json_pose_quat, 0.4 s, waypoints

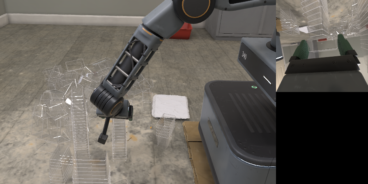R 561 -74 187, -8 -74 -67, 99 -11 0, 84. Camera 491 752 681, 0 -90 -44, -100 -1 2
{"arm": {"position": [0.561, -0.074, 0.187], "rotation": [0.270, 0.680, 0.611, -0.303], "gripper": 0.084}}

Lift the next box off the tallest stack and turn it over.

{"arm": {"position": [0.561, -0.074, 0.186], "rotation": [0.268, 0.679, 0.612, -0.303], "gripper": 0.094}}
